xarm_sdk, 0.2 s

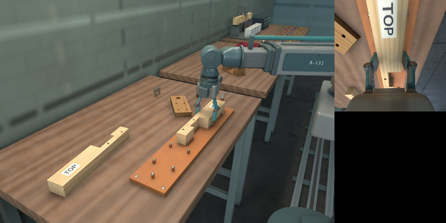R 508 248 50, 0 0 -100, -100 0 0, 55. Camera 182 1088 522, 46 -76 -46, -86 -51 0
arm.set_servo_cartesian([508.4, 248.5, 50.3, 179.9, -0.1, -90.3])
arm.set_gripper_position(490)

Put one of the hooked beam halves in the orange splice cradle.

arm.set_servo_cartesian([508.4, 248.7, 45.8, 180.0, 0.0, -90.3])
arm.set_gripper_position(633)
